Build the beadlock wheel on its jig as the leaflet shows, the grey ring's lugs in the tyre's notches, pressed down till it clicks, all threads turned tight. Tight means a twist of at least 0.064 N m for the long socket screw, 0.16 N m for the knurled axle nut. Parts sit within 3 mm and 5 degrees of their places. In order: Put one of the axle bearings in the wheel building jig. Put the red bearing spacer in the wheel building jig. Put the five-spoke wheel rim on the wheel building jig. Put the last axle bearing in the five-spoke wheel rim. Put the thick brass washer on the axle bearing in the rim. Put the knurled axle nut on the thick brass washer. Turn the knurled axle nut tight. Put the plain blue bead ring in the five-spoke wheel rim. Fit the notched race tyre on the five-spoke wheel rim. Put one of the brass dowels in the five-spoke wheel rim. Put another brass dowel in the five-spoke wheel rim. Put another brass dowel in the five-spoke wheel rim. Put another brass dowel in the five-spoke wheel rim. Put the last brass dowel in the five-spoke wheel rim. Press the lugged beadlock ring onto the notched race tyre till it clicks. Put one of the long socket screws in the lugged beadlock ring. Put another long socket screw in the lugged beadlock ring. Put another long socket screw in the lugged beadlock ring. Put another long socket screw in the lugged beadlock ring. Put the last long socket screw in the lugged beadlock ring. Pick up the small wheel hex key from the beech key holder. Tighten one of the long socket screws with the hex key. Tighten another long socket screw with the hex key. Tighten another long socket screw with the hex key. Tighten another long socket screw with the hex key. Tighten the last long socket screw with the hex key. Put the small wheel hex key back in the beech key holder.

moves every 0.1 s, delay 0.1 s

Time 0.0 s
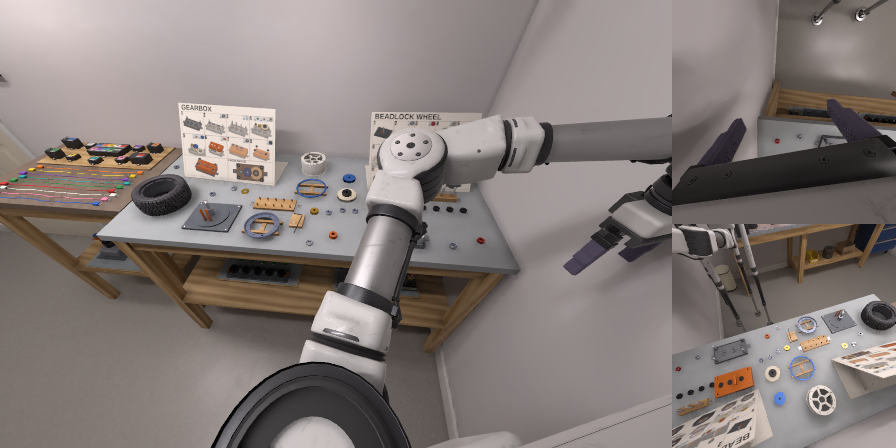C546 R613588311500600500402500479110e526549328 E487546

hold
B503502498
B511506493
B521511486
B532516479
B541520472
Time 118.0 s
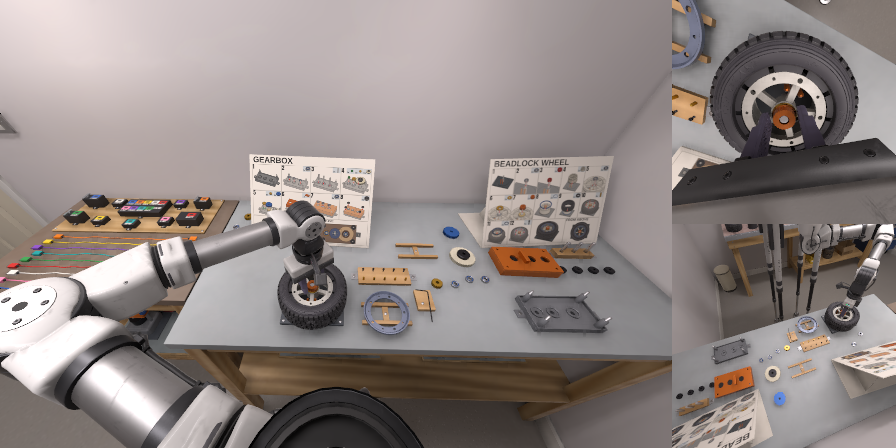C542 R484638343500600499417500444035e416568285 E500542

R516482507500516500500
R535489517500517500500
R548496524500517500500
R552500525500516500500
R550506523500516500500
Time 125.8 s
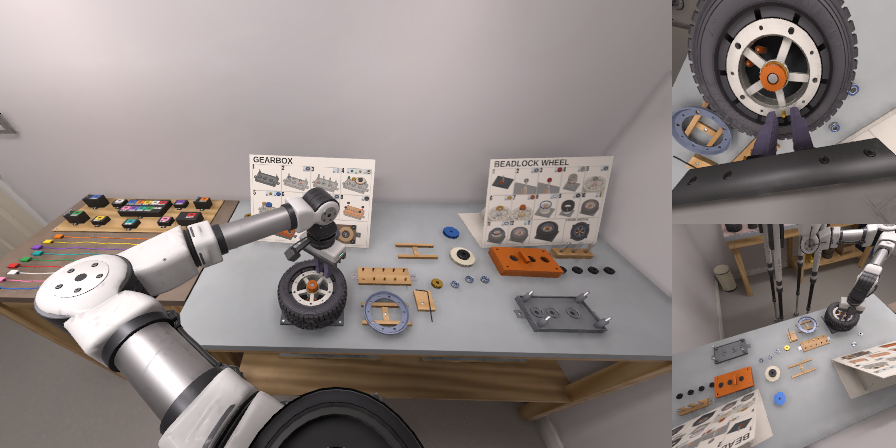C542 R491637353500600500421500561018e421571296 E500542

hold
R500498500500496500500
R500492499500489500500
R510488501500485500500
R527489505500483500500
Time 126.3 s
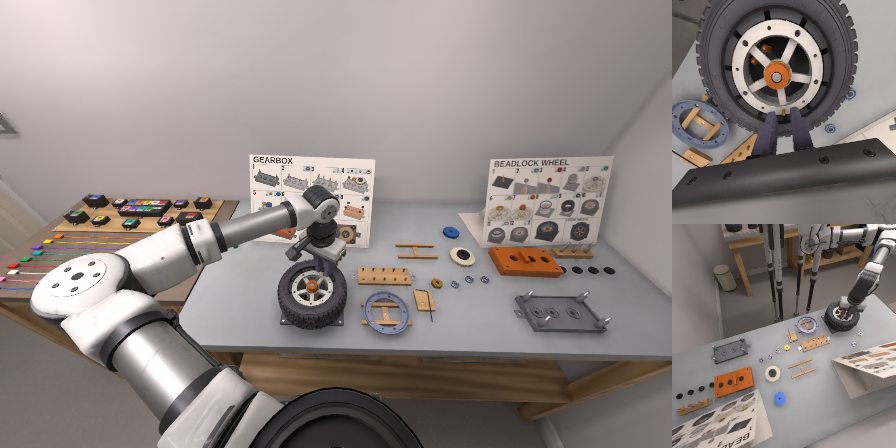C542 R491635353500600500415500552018e421570296 E500542

R542494509500483500500
R549500510500483500500
R549509510500483500500e532506538
R545521509500483499500
R542530508500484499500
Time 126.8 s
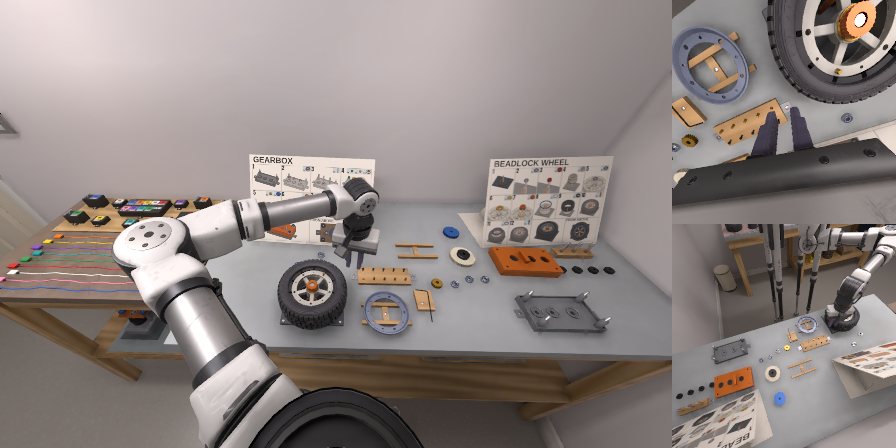C542 R514635357500600500403500523018e434568312 E500542

R539535508500484500500
R530531506500487500500
R514522502
R502515500
R499512500
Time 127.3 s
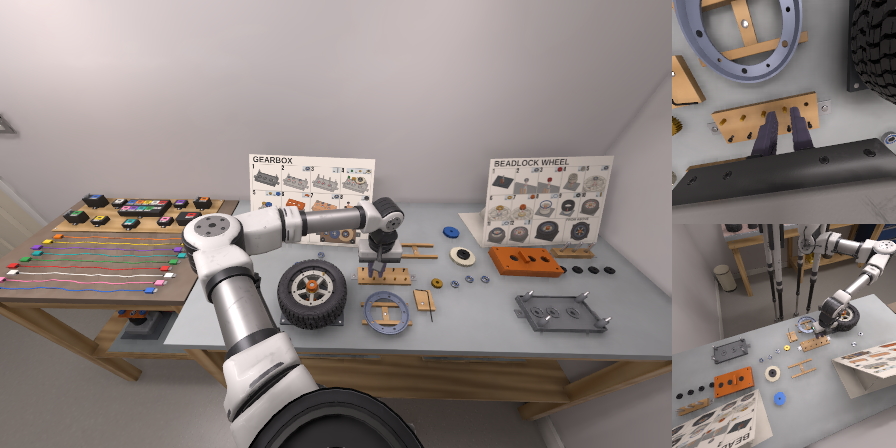C542 R529650359500600499400500502018e447576324 E500542

R500509501
R500505500
hold
hold
hold
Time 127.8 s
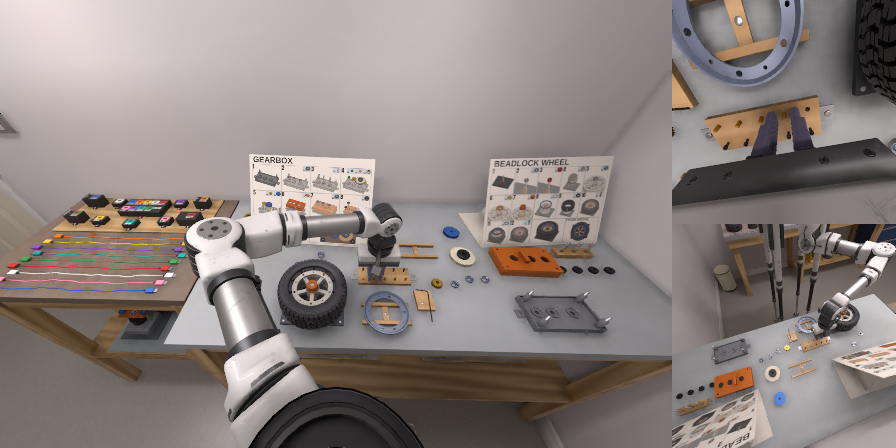C542 R529653360500600499400500503018e447578324 E500542

R500500501500499500482
hold
R500500500
hold
hold
hold
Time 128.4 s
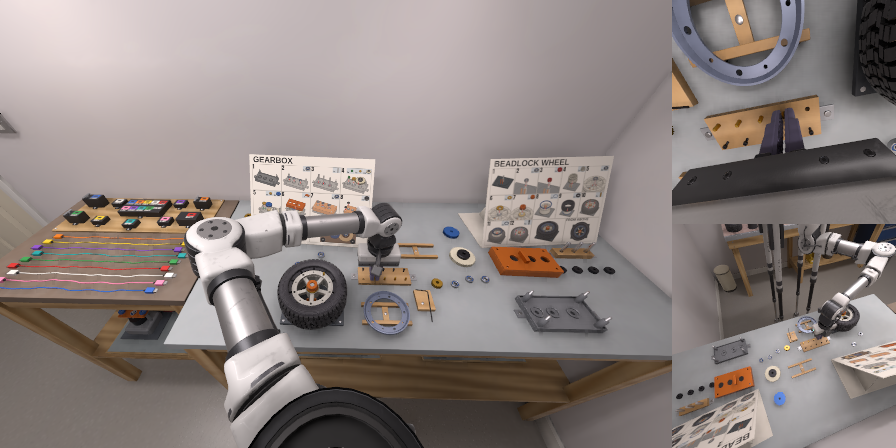C542 R529653360500600499400500502004e447578324 E500542

R500496500500498500500
R500490500500493500500
R493480499500489500500
R480471497500488500500
R470465495500488500500
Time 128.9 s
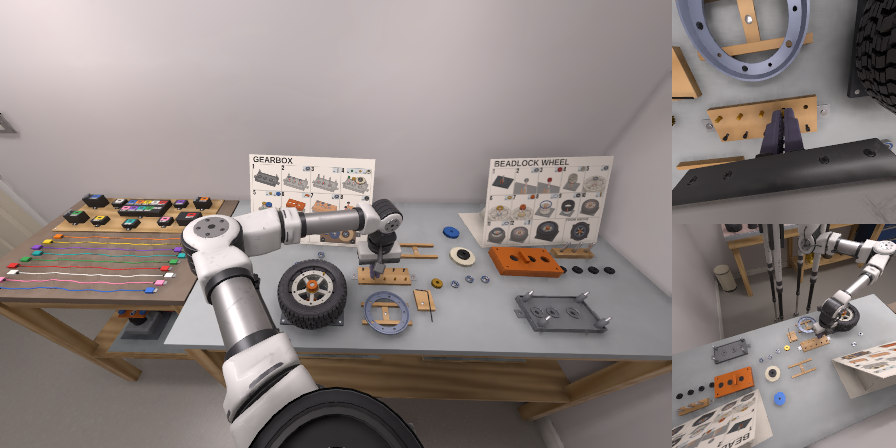C542 R528649359500600499400500493004e446576323 E500542

R467463495500488500500
R466466495500488500500
R464472494500488500500
R460481494499488500500
R456491494499488500500
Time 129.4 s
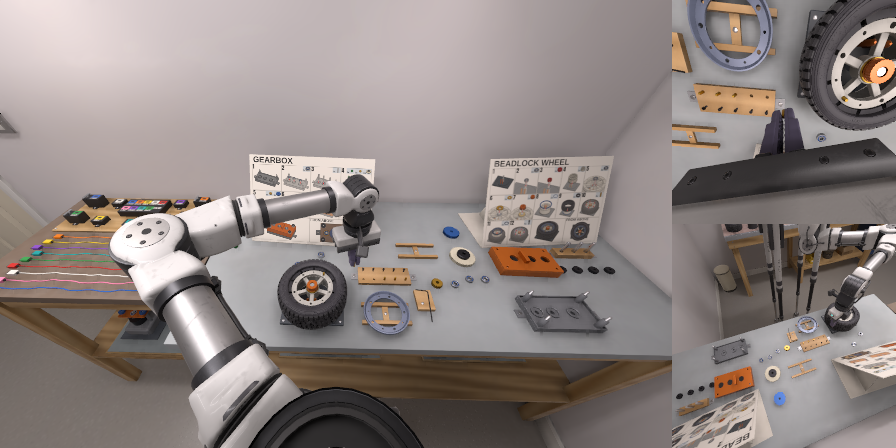C542 R510631357500600500404501470004e433566310 E500542

R453497493500488500500
R451500493500488501500
R453502493500489501500
R456505493500489500500
R468510495500491500500
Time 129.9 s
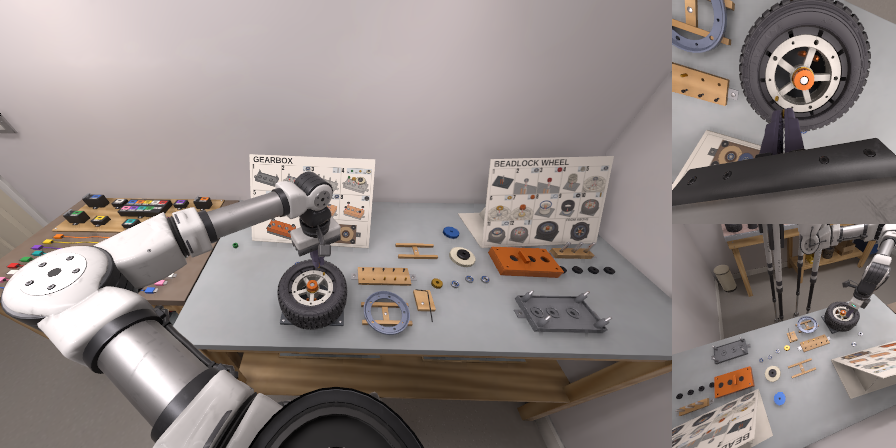C542 R485629354500600500413500450004e420564292 E500542

R485515498
R497514500
hold
hold
R500500500500499500500
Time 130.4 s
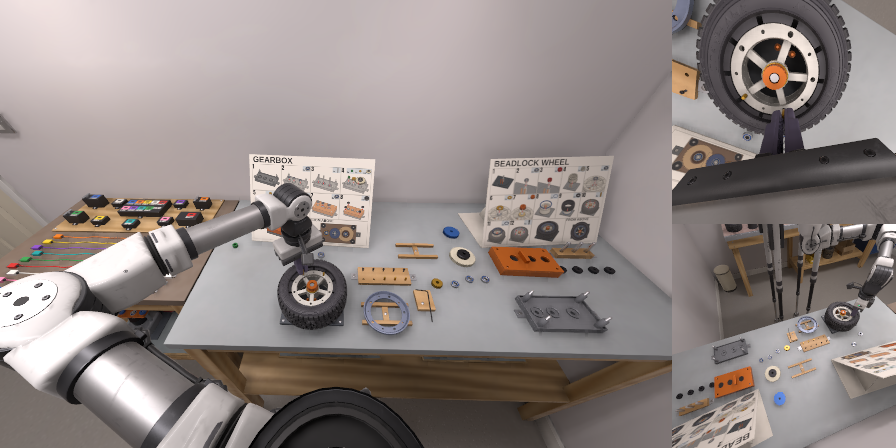C542 R477634353500600500418500443004e416567286 E500542

hold
hold
R500501500
R500502500
R500503500
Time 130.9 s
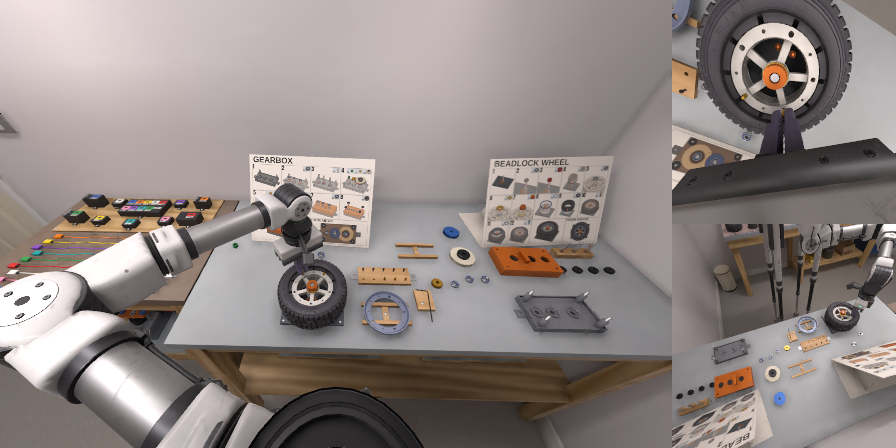C542 R477635353500600500418500443004e416567286 E500542

R500504500
R500504500
R500504500
hold
hold
R500507500
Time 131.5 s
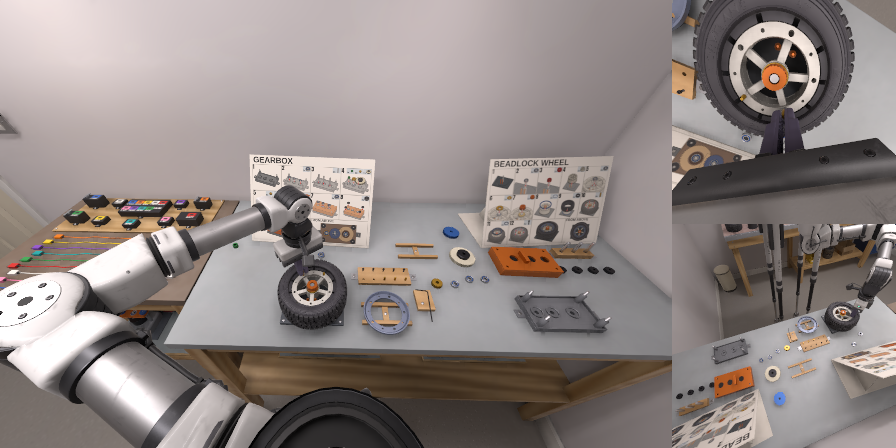C542 R477636353500600500418500443004e416568286 E500542

R500511500
R500514500
R500516500
R500516500
R500512500
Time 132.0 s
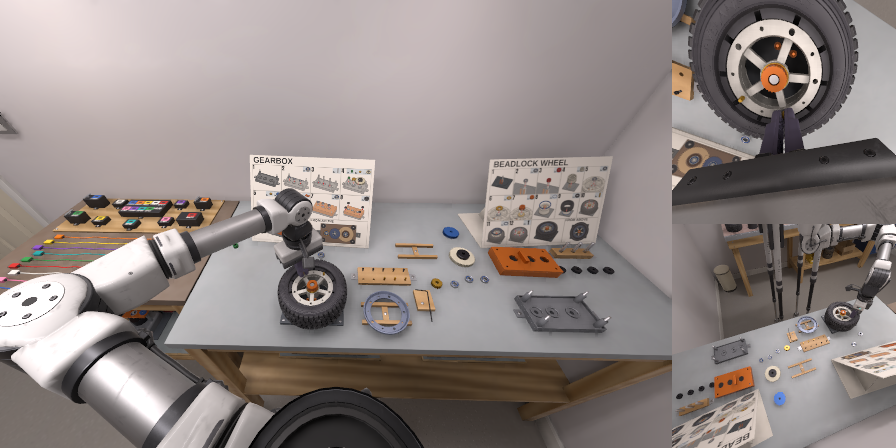C542 R477638354500600501418501443004e416569287 E500542

R500505499e499505499
R500499499e500503500
R500497499
hold
hold
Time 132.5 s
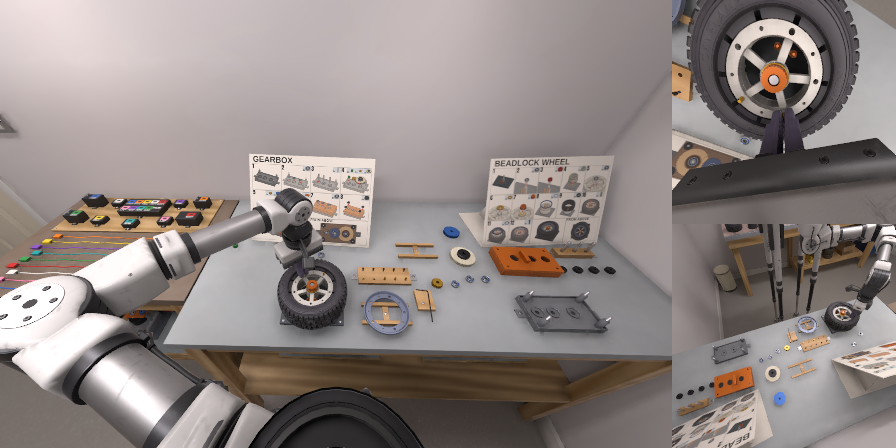C542 R477638353500600500418500443004e416569286 E500542

hold
R500498500500501500514
hold
hold
hold
hold
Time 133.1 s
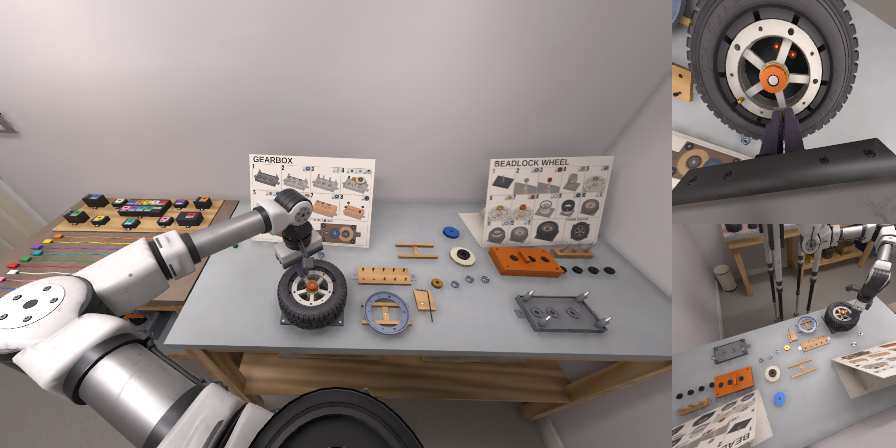C542 R477638353500600500418500443004e416570286 E500542

hold
R500497500499495500500
R500492500499488500500
R510489501500484500500
R526489503500482500500
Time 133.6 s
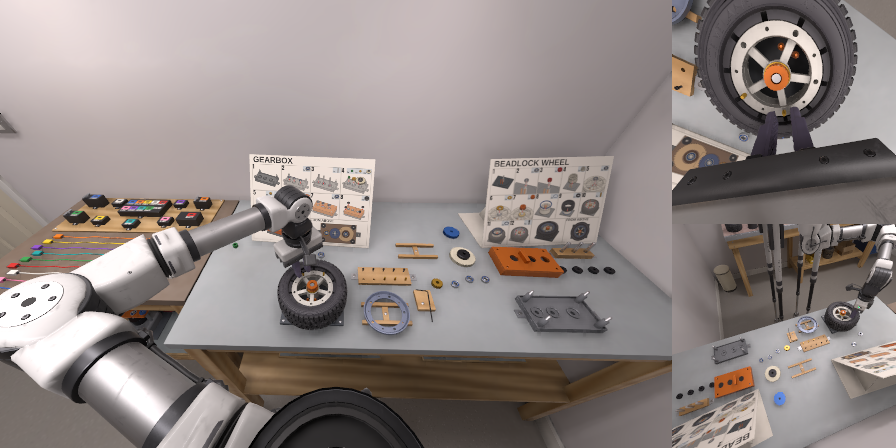C542 R477635353500600499423500437018e416568286 E500542

R541492505500482500500
R549497507500482500500
R551500507500482500500
R551501506500482500500
R550504506501482499500
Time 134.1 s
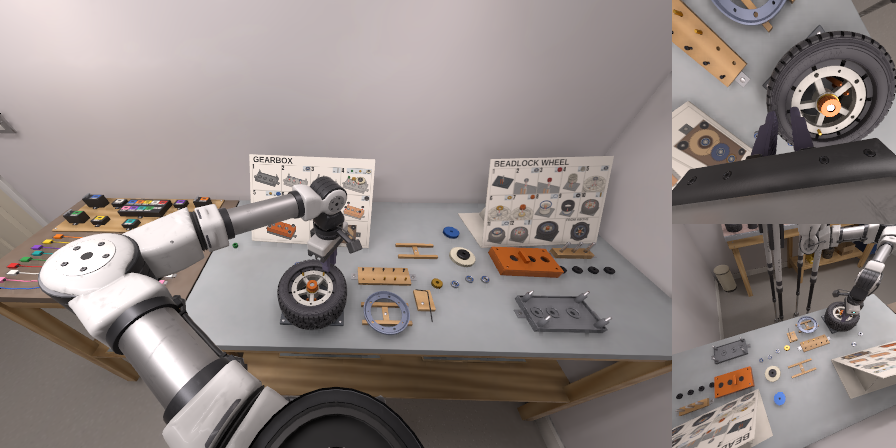C542 R498632355500600499448499415018e426564301 E500542

R549510506501482499500
R547517506500482500500
R545523506500482500500
R543527505500482499500
R542528505500482499500
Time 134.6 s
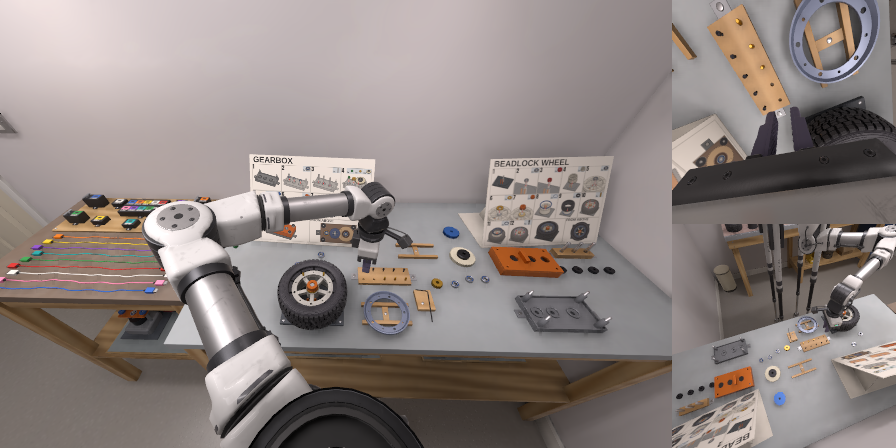C542 R523639358500600499479499402018e443566320 E500542

R533525504500486500500
R516519502501493500500
R503514500
R499512500
R499509500
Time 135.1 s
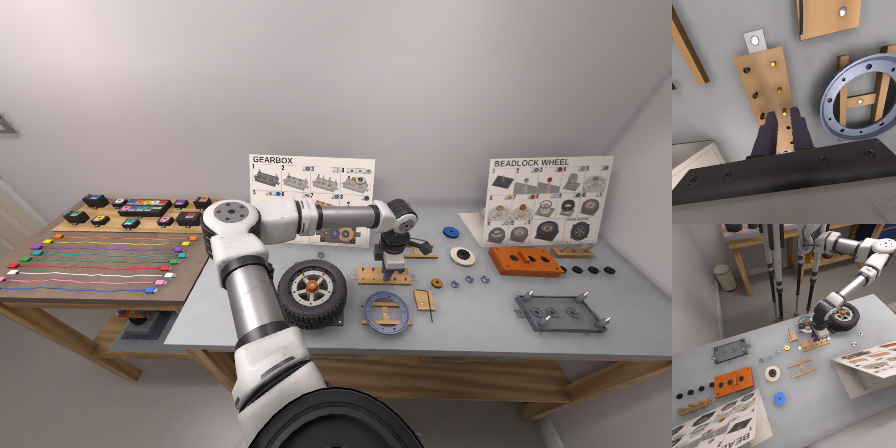C542 R537651359500600500499500400018e454572328 E500542

R500505500
hold
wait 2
R500500500500500500481
hold
hold
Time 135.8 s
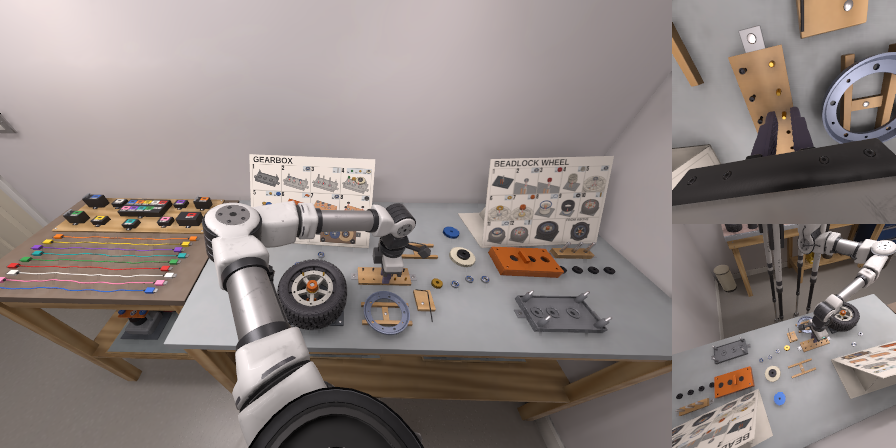C542 R536654359500600500498500400018e454574328 E500542

hold
hold
hold
R500496500500499500500
R500490500500497500500
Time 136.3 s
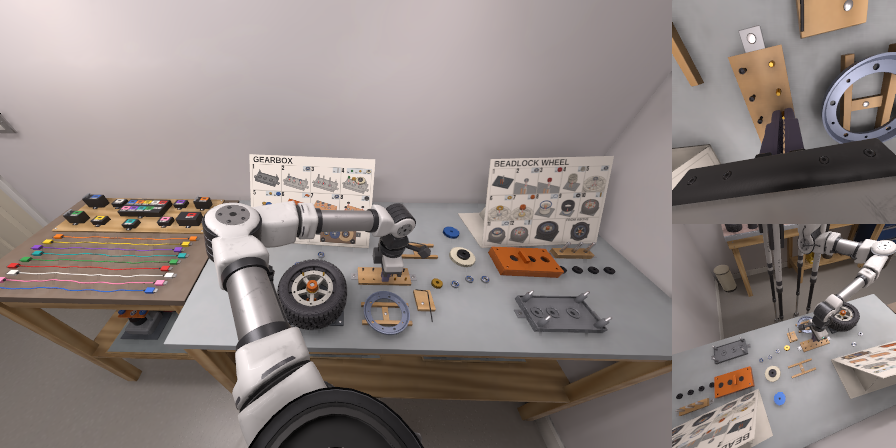C542 R536653359500600500498500400004e454574328 E500542

R493480498500495500500
R478471493499495500500
R467466489499495500500
R463466488500495500500
R462469488500495500500e469485471
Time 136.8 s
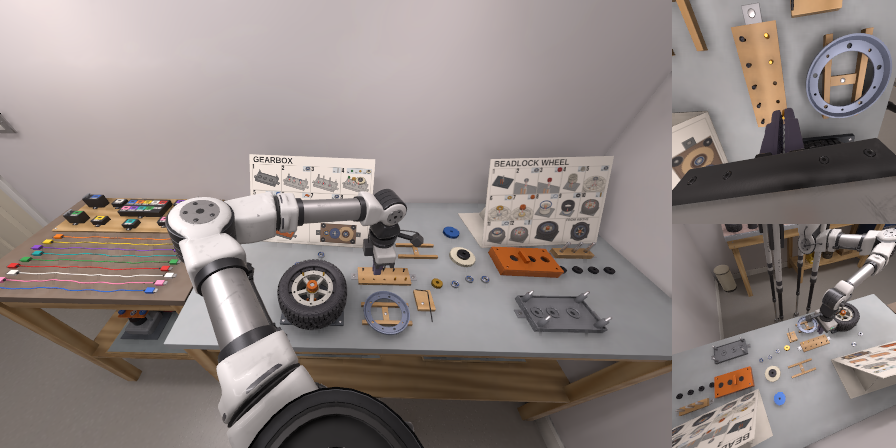C542 R527640356501600500507500400004e446567322 E500542

R461473487499495500500
R458480486499495501500
R455488486500495501500
R453495485500495500500
R452499485500494500500
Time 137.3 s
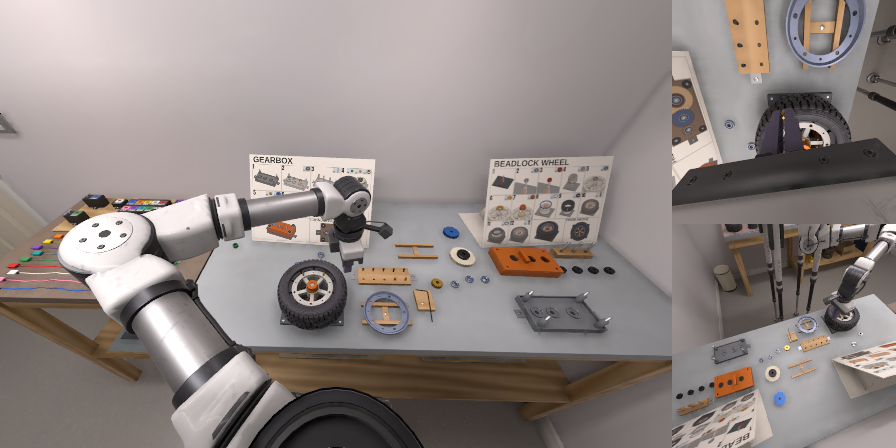C542 R504629349500600500516500401004e429560304 E500542

R451500484499494500500
R451500484499495500500
R453502485500495501500
R456505486500495501500
R468510490500496500500
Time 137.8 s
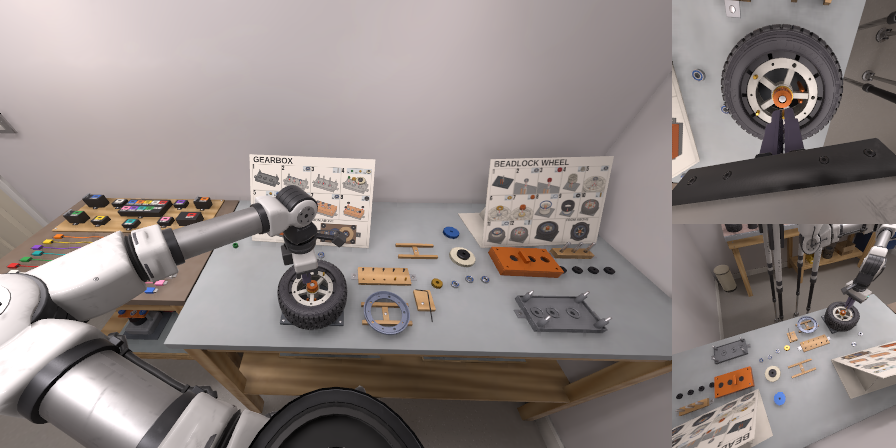C542 R478629341500600500526500404004e415560280 E500542

R485515495
R497514499
hold
hold
R500500500
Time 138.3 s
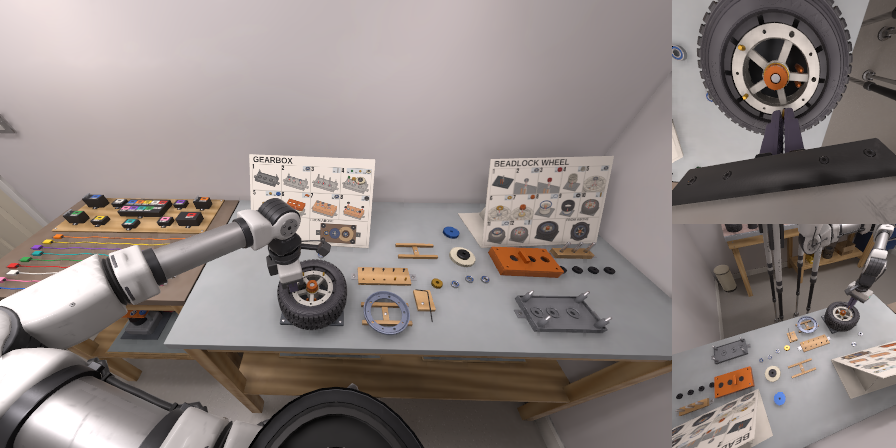C542 R472634340501600500529500404004e412563273 E500542

hold
R500501500
R499502500
R499503499
R500503499
R500504500
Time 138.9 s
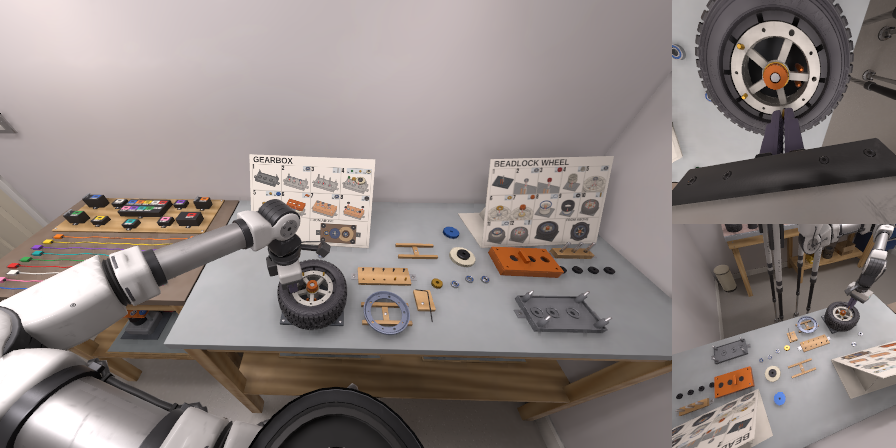C542 R472635339501600500529500404004e412563273 E500542

R500504500
R500503500
hold
hold
hold
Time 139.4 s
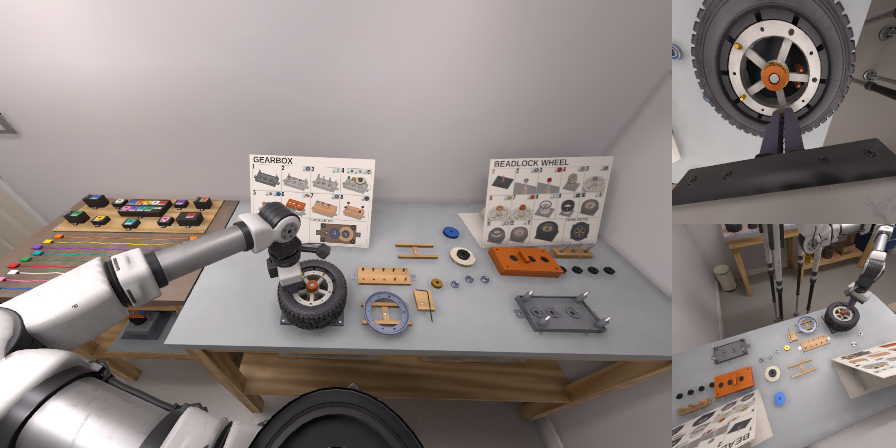C542 R472636339501600500529500404004e412564273 E500542

R500505500
R500509500
R500513500
R500514500
R500512500
R500511500499500500500
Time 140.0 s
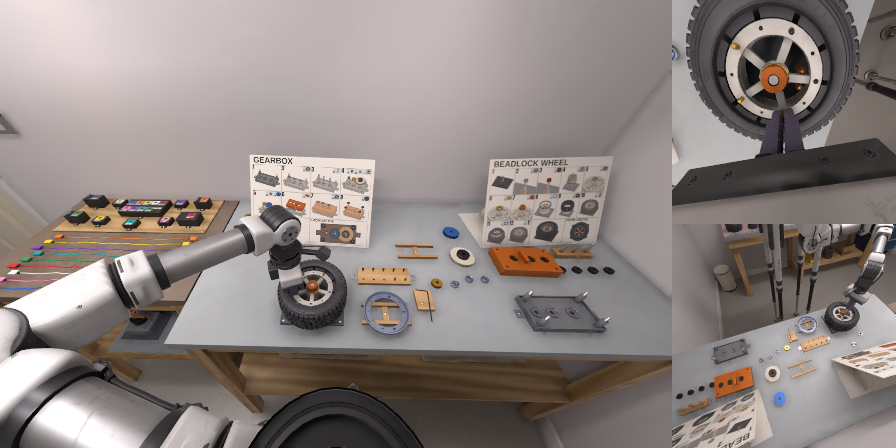C542 R472638340500600500529500404004e412565274 E500542

R500504500
R500498500
R500497500
R500497500
hold
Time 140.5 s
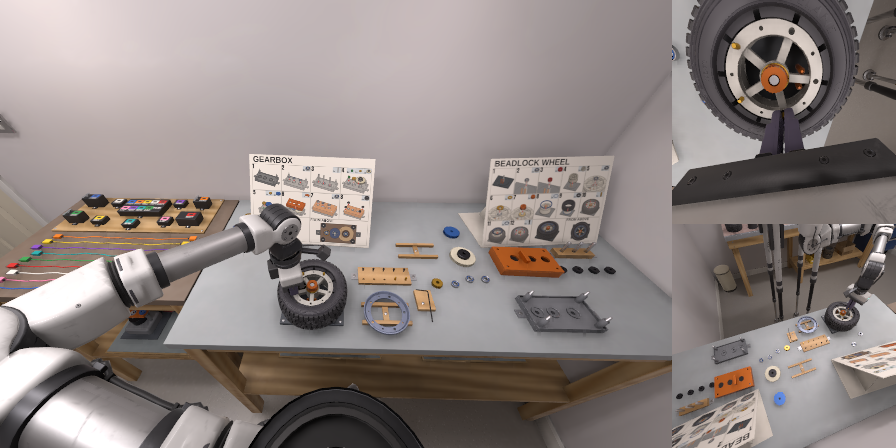C542 R472638339500600499529499404004e412564273 E500542

hold
R500500500500503500500
R500503500500505500500
R500508500500504500500
R500512500
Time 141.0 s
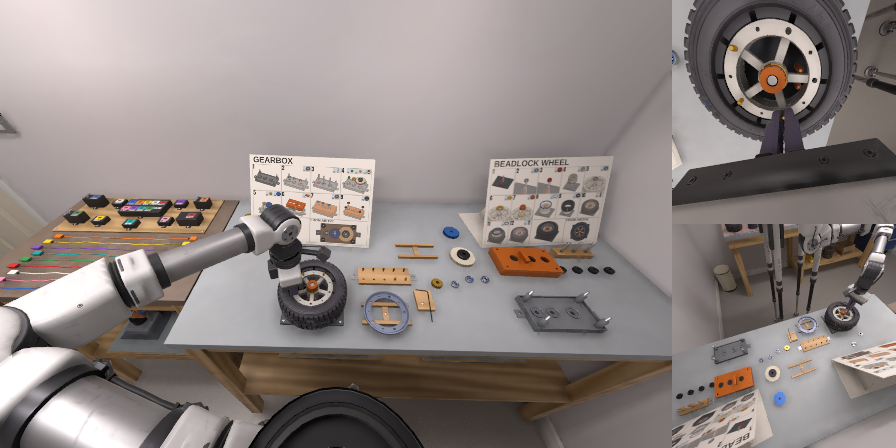C542 R472638340500600500525500403004e412565274 E500542

R500514500
R500512500
R500505500
R500498500
R500496500
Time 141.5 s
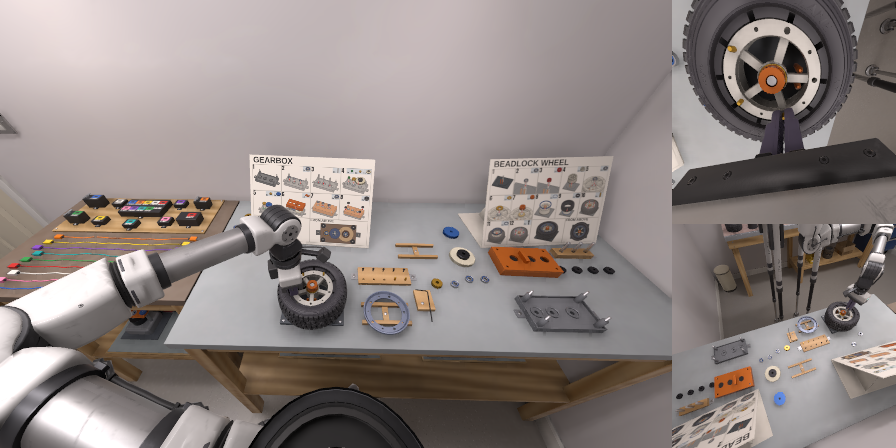C542 R472638340500600500524500403004e412565273 E500542

hold
hold
R500497499500500500514
hold
hold
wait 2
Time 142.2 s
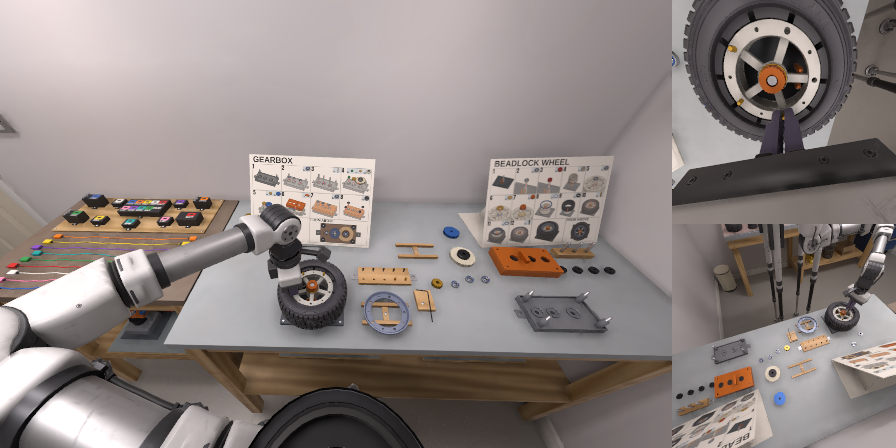C542 R472638339500600500524500403008e412564273 E500542

R500499500
R500497500
R500491500
R501489496
R503494491
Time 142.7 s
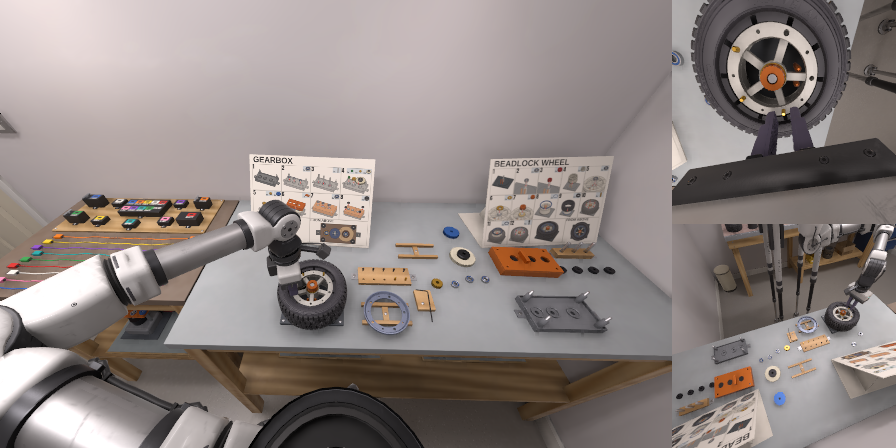C542 R472635339500600500524499403018e412563273 E500542

R503500490
R501504495
R500509499
R500515500e499511503
R500516500
